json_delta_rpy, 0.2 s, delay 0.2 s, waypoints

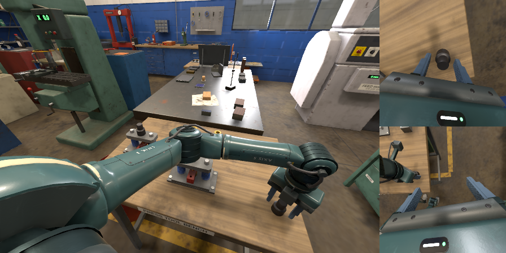R 418 -280 243, 40 16 -90, 38 -92 0, 110. L 439 -88 35, 0 0 -100, -34 -94 0, 56. Base. Camera 105 44 490, 71 41 -57, 50 -86 0

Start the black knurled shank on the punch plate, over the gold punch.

{"right": {"position": {"x": -0.3, "y": 0.3, "z": 0.4}, "rotation": {"roll": 0.2, "pitch": 0.0, "yaw": 0.7}}, "left": {"position": {"x": 0.0, "y": 0.0, "z": -16.0}, "rotation": {"roll": 0.1, "pitch": -0.8, "yaw": 0.4}}, "base": {"forward": -0.4, "left": -0.3, "turn_left": 0.0}}
